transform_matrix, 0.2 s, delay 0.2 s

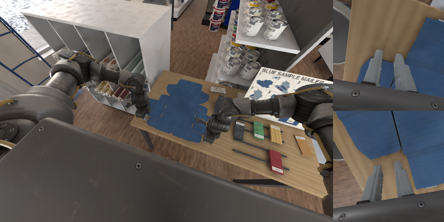R 394 -132 28, 0 0 -100, 99 -13 0, 20. L 415 270 28, 0 0 -100, 100 2 0, 20. Base. Camera 115 22 683, 50 17 -85, 31 -95 0
right matrix: 0.126 0.992 -0.002 0.394 0.992 -0.126 -0.001 -0.132 -0.001 -0.002 -1.000 0.028; gripper: 0.020
left matrix: -0.021 1.000 0.000 0.415 1.000 0.021 0.000 0.270 0.001 0.000 -1.000 0.028; gripper: 0.020
base: 0.000 0.000 0.000

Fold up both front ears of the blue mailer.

right matrix: 0.126 0.992 -0.001 0.394 0.992 -0.126 0.001 -0.133 0.001 -0.001 -1.000 0.010
left matrix: -0.020 1.000 0.001 0.416 1.000 0.020 -0.001 0.269 -0.001 0.001 -1.000 0.010
